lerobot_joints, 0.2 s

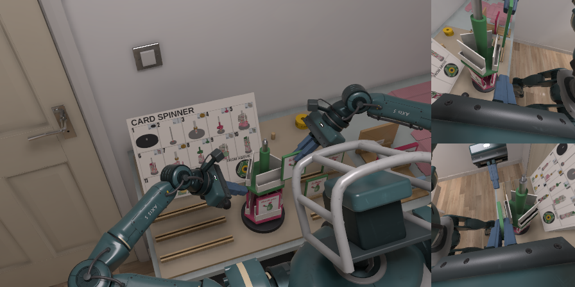R joints 104 48 -81 111 -52 65 -30, 392 -45 327, -4 71 -71, 100 6 0, 6. L joints 104 69 -94 122 -46 54 -47, 375 119 267, 1 -79 -61, -100 0 -2, 0. Torso joints 359. Base. Camera -299 335 1202, 67 -15 -73, -29 -96 -6
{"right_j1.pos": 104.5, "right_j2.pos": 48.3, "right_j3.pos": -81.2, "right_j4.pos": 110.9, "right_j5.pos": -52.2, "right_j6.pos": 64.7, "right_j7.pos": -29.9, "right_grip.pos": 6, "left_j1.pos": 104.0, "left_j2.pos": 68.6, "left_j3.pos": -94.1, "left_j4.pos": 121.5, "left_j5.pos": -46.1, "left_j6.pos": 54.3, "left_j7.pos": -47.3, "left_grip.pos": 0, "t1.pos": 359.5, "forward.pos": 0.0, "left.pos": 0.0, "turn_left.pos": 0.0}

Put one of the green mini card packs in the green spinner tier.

{"right_j1.pos": 105.4, "right_j2.pos": 42.0, "right_j3.pos": -81.6, "right_j4.pos": 108.2, "right_j5.pos": -53.8, "right_j6.pos": 62.7, "right_j7.pos": -26.6, "right_grip.pos": 4, "left_j1.pos": 104.0, "left_j2.pos": 68.6, "left_j3.pos": -94.1, "left_j4.pos": 121.6, "left_j5.pos": -46.1, "left_j6.pos": 54.2, "left_j7.pos": -47.4, "left_grip.pos": 0, "t1.pos": 359.5, "forward.pos": 0.0, "left.pos": 0.0, "turn_left.pos": 0.0}
